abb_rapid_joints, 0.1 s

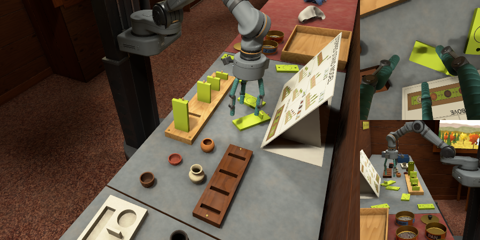R joints 15 8 47 76 -21 65 -66, 623 -235 81, 0 -5 -100, -44 90 -5, 81. Torso joints 725. Base. Camera 826 -985 684, -41 64 -65, 87 49 -7
MoveAbsJ [15.0,8.5,46.6,76.4,-21.1,65.1,-65.6], vmax, fine, tool0;
g_MoveTo 81.2;
Set_torso [724.8];
Set_base [0.0,0.0,0.0];

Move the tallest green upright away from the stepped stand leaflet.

MoveAbsJ [15.5,9.3,49.6,76.5,-16.8,62.2,-64.4], vmax, fine, tool0;
Set_base [-0.1,-0.3,0.0];
